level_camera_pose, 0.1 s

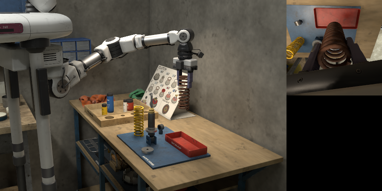R 192 355 1531, 1 100 1, 64 0 -77, 52. Camera 675, 0 26 97, 100 0 0
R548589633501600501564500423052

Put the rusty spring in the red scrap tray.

R550602633501600501564500423042
